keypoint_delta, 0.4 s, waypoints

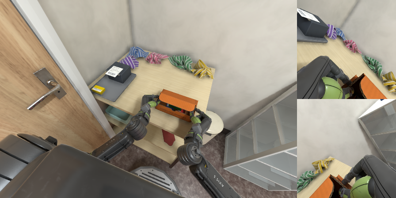R 222 465 302, -11 27 96, 99 -1 12, 0, tips 14 35 125, 16 55 126, 7 45 63, -10 43 56, -22 42 50. L 57 470 382, 80 28 53, 54 2 -84, 0, tips 15 -39 125, 18 -55 127, 6 -45 63, -11 -43 56, -22 -42 51. Base. Camera 1336, 0 78 63, 100 0 0

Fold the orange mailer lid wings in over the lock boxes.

R501500501477502496517501501t501487499i499515498m500499505r500498504l501497504 L501503501504502493500503500t504483494i502522491m500500500r501501500l501500500 B500500500
